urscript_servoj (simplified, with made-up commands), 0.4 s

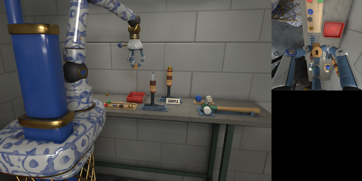R joints 23 6 -13 107 3 65 -8, 386 -221 278, 5 -1 -100, 87 -49 5, 27, tips 0 -22 146, 19 10 146, -18 10 146. Torso joints 527. Base. Camera -684 -406 431, 95 16 -28, 17 -99 -1
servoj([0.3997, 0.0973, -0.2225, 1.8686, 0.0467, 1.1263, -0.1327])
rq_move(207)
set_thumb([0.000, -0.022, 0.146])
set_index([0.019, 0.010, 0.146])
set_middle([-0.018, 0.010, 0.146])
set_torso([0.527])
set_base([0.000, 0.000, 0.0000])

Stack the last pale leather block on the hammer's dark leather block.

servoj([0.5461, 0.2128, -0.3140, 1.6765, 0.0951, 1.2085, -0.3357])
rq_move(233)
set_thumb([0.000, -0.012, 0.142])
set_index([0.009, 0.003, 0.141])
set_middle([-0.008, 0.005, 0.142])
set_base([0.000, 0.000, 0.0001])
